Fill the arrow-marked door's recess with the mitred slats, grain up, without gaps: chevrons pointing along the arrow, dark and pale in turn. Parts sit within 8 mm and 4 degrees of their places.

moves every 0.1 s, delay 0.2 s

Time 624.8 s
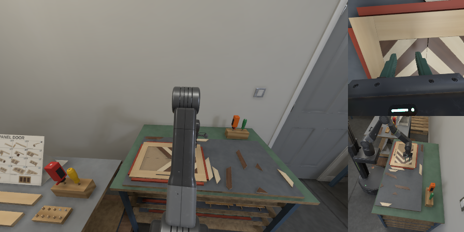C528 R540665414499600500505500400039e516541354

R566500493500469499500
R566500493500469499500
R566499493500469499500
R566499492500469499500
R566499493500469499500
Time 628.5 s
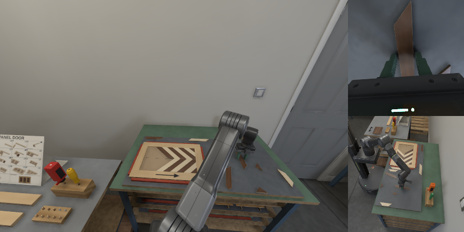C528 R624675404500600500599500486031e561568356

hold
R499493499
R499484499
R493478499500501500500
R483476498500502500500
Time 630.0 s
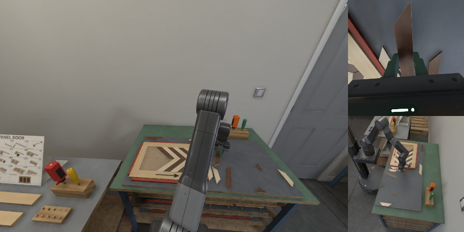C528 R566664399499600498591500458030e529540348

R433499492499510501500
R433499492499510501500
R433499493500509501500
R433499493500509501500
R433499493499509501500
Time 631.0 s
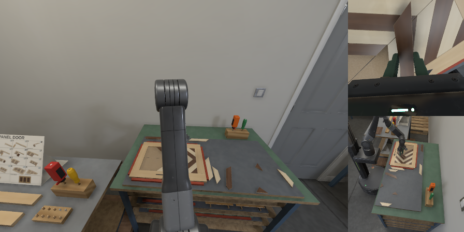C528 R498664393498600497571500430030e492531341

R458504496500506502500
R473503497500504502500
R486502498500502501500
R494501499
hold
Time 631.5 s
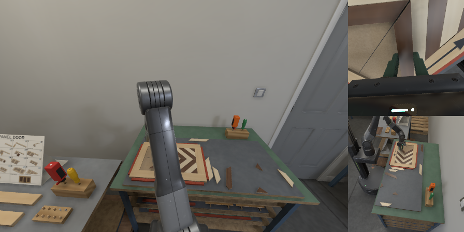C528 R478667391496600497564500423030e482532340

hold
hold
hold
R501499500
R502499500
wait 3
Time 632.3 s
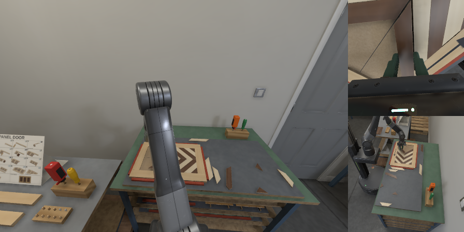C528 R478667392496600497564500423030e482532340

R501503499
R501507499
R500509499
R501509500500500500500
R503505500
R506501501
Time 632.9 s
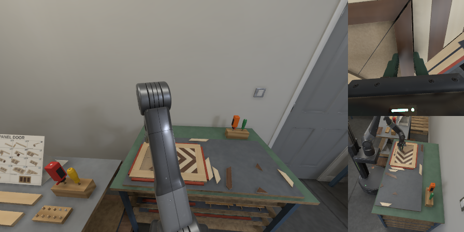C528 R478670392496600497564500424030e481534343

R506499501
R504499501
R502500500501500499500
R502500500502500498500
R502500500503500497500
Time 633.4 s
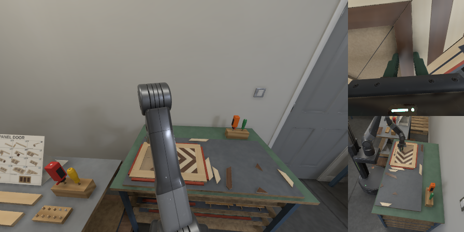C528 R480671392496600497564500423030e482534344

R502500500
R501500500501500498500
hold
hold
R502499500501500500500
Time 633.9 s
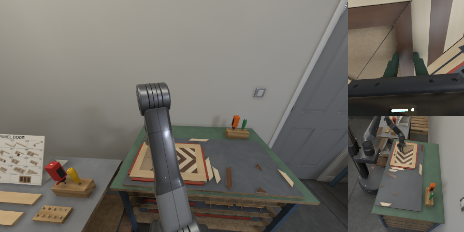C528 R480671392500600499564500423030e481534343

hold
R502500500501500500510
R502500500500500500509
hold
R502500500501500499500
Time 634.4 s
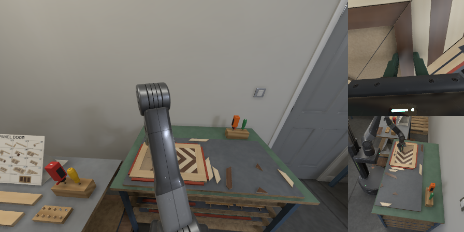C528 R480671392499600500564500423030e481534343

hold
hold
hold
hold
hold
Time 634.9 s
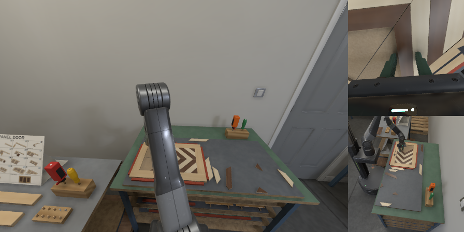C528 R481671392500600500564500423039e481534343

R506494500500498500500
R515488500500496500500
R528486500500492500500
R540487499500489500500
R552490500500486500500
R559493500500483500500
R562497500500482500500
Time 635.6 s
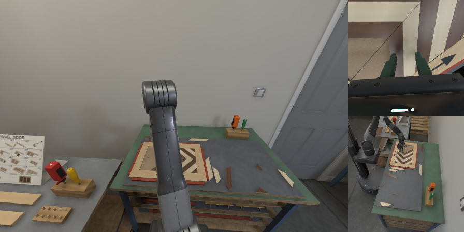C528 R494666393500600500574500433039e491531340

R563499500500482500500
R563500501500483499500
R563500501500483499500
R562501500500482499500
R561503501500482499500
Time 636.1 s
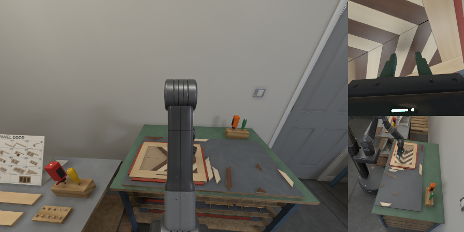C528 R531665392499600500593501463039e509532342

R555505501500484499500
R546506500500487499500
R532505500500491499500
R520503500500494499500
R509501500
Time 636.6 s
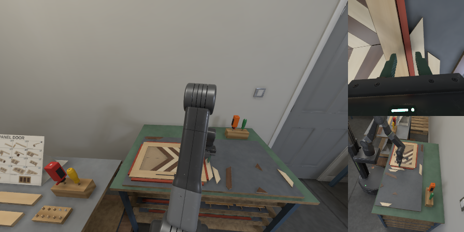C528 R557667392499600499599501489039e523536346

hold
hold
R499499499
hold
R499499499
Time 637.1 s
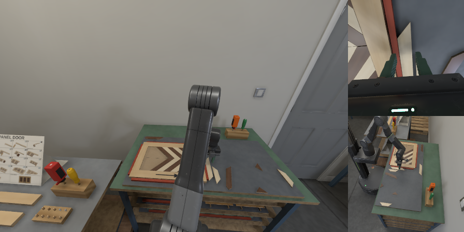C528 R559668392500600499600500491039e524537346

R498499499
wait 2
R500499499
hold
R504503499500500498500
R513509499500500494500
R514513499500500493500
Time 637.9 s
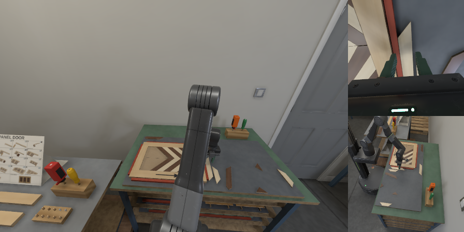C528 R560668392501600499600499491039e524537347

R508512499500500495500
R501508498
R499504498
R501501499
R505501499
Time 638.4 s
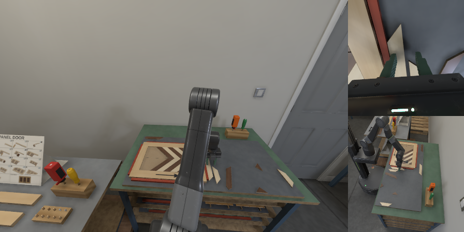C528 R564673392508600499599492491039e526540350

R508501499500500499500
R510501498
R510501498
R510501498
R507499499
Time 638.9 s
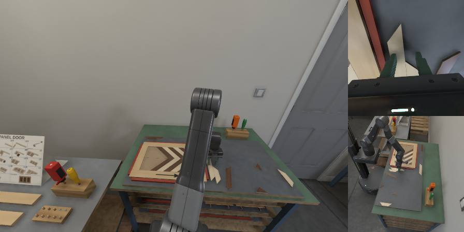C528 R568673392508600499599492491039e528541350

R504495499
R497491499500500501500
R490490500501500504500
R485493501501500506500
R483497500500500506500
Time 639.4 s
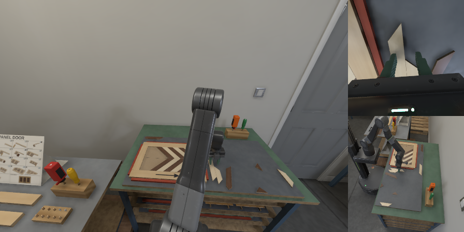C528 R568671392506600500599494491039e528539348

R487498500
hold
R498499499500500501500
hold
hold
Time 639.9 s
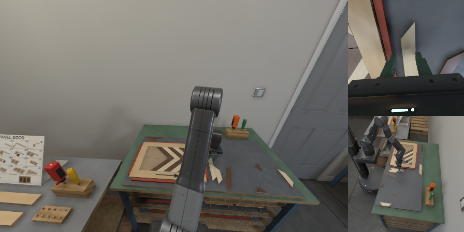C528 R563670392500600500600500491039e527538348

R503502499
R506505499
R505506499
R501506499
R499506499
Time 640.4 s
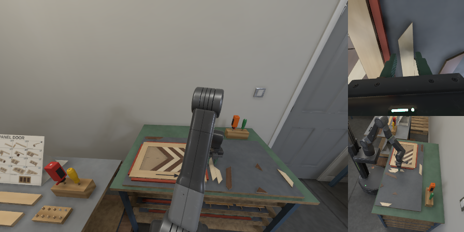C528 R565672392499600500600500491039e528540349

R499506500
R500504500
R500503499
hold
R499500499
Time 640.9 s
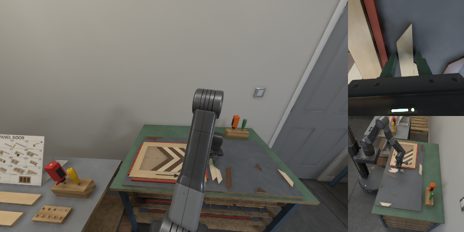C528 R565675392500600500600500491039e529541350

hold
hold
R499499499500501500461
hold
hold
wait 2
